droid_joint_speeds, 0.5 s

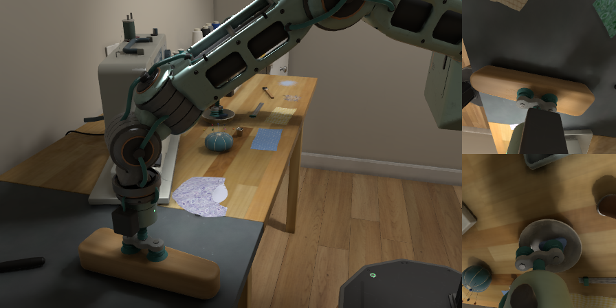R joints 101 4 36 48 38 -48 -26, 702 -143 24, 1 20 -98, 0 -98 -20, 0. L joints 117 29 -4 65 14 -47 45, 605 541 42, 1 1 -100, 99 -11 1, 0. Torso joints 570. Camera 324 1017 464, 25 -87 -43, -96 -27 0

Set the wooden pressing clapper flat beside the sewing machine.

[0.00, -0.03, -0.03, -0.03, 0.01, -0.03, 0.00, 0.00, -0.02, 0.00, 0.01, -0.03, -0.01, -0.01, 0.00, 1.00, 0.000]
